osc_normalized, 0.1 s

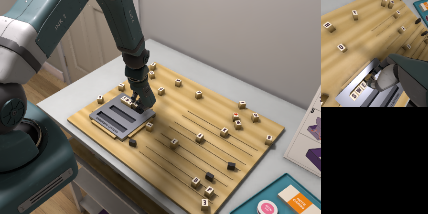R 528 158 861, -1 61 -79, 11 -79 -61, 6, tips 16 31 125, 16 61 126, 6 44 69. Base. Camera -41 -484 1627, 54 50 -68, 67 -74 -1

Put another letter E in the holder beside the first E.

[-0.007, 0.003, -0.014, 0.000, 0.015, -0.014, 1.00, 0.000, 0.000, 0.000, 0.000, 0.000, 0.000, 0.000, 0.000, 0.000, 0.000, 0.000, 0.000]
